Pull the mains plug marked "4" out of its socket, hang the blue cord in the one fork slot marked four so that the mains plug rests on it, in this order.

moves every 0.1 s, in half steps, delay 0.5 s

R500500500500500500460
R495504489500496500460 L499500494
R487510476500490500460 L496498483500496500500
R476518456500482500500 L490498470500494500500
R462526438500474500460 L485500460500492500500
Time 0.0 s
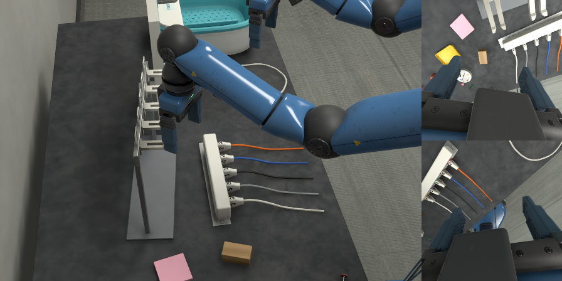C545 R531714561500600500547500588094e599677525 L481712466500600500547500588094e549676430

R456532425500468500461 L481500449500490500500
R452534421500466500500 L478500440500488500500
R452536421500466500500 L476500436500488500500
R452534421500466502500 L476500438500488500500
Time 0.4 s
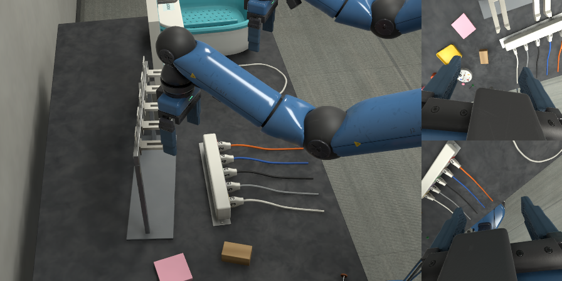C545 R529716558500600500542500591083e599677524 L480712464500600500545500589094e549677429

R456534425500466502500 L479498447500488500500
R457530430500468502500 L484498455500490500500
R467524443500476502500 L489498464500492500500
R477516461500484500500 L491498477
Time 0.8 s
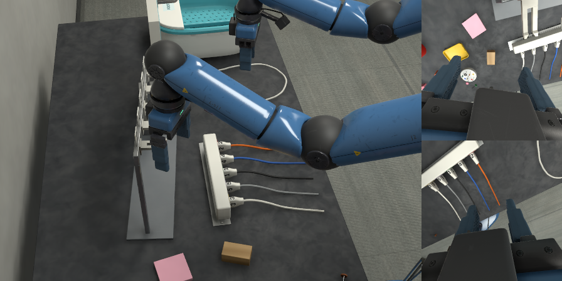C545 R519723541501600500518500598038e594675517 L475712452500600500537500593094e547677424

R487510478500490500500 L496498487
hold
L502500500
hold
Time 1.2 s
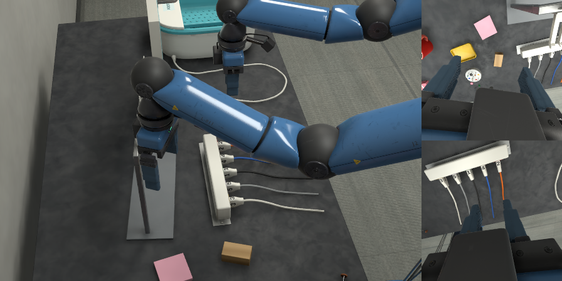C545 R509731525500600500493500600036e587668509 L471712440500600500530500595094e544677418

L502500500500498500500
hold
hold
R500504500e502508500 L500504500
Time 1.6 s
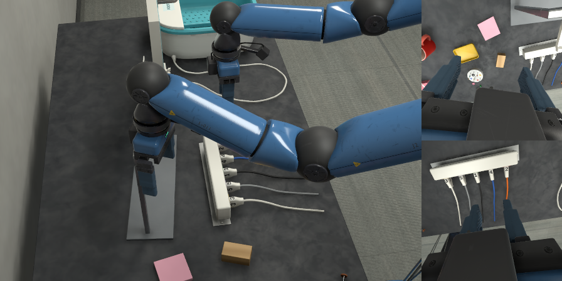C545 R506733521500600500487500599036e584663506 L470712438500600500529500596094e543676416

R500514500e502518500 L500514500e500514500
R502524500e500526500 L500524500e500524500
R500532500e500534500 L500532500e500532500
R500540500e500540500 L500540500e502540500
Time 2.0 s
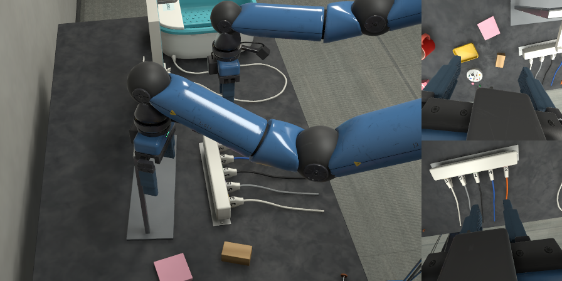C545 R506733521500600500487500599036e584663506 L470712438500600500528500596094e543676416

R500546500e498538500 L500546500e502544500
R500552500e498534502 L500552500e504544501
R500546500e498536500 L500546500e502542500
R500538500e500540500 L502538500e500540500
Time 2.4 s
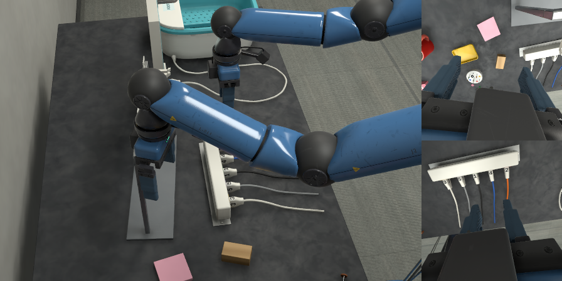C545 R506737521500600500487500599036e584666506 L470716438500600500528500596094e543679416

R500536500e500542500 L502536500e500540500
R502540500e500542500 L502540500e500542500
R502542500e500542500 L500542500e502542500
R500540500e500542500 L500538500e500540500
